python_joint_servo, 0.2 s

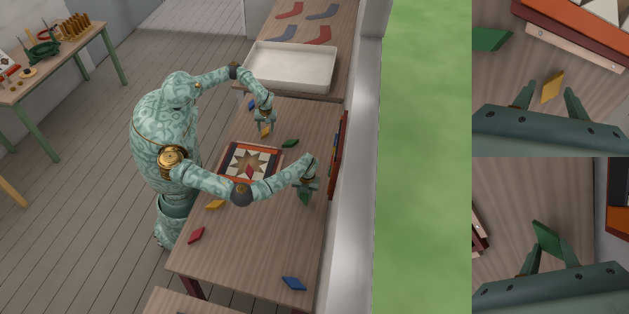R joints 97 32 -82 64 119 -111 -5, 645 -259 60, 1 0 -100, 95 -30 1, 37. L joints 99 42 -90 106 121 -108 -1, 506 184 58, -1 1 -100, -99 16 1, 56. Torso joints 219. Base. Camera 442 -1083 1242, -6 67 -74, 100 -1 -9
right.servo_j([1.687, 0.566, -1.432, 1.120, 2.071, -1.931, -0.090])
right.gripper.move(0.037)
left.servo_j([1.731, 0.732, -1.565, 1.850, 2.110, -1.885, -0.010])
left.gripper.move(0.056)
torso.move(0.219)
base.move(0.000, 0.000, 0.000)

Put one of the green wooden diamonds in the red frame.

right.servo_j([1.737, 0.618, -1.464, 1.289, 2.139, -1.968, 0.119])
right.gripper.move(0.031)
left.servo_j([1.731, 0.732, -1.565, 1.850, 2.110, -1.885, -0.009])
